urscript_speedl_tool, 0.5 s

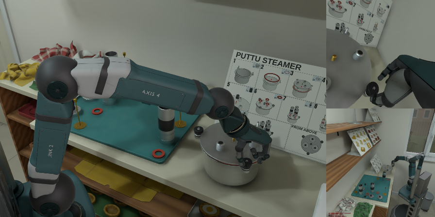R 230 645 702, 0 100 0, 99 0 13, 22, tips 11 20 124, 15 71 125, 7 43 74. Base. Camera 781, -1 56 83, 100 2 0

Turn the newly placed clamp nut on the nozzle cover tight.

speedl(in_tool([0.042, -0.018, -0.002, 0.00, 0.01, -0.08]), a=5)
rq_move(210)
set_thumb([0.007, 0.005, 0.001])
set_index([0.000, 0.000, 0.000])
set_middle([0.000, 0.000, 0.000])
set_base([0.000, 0.000, 0.000])
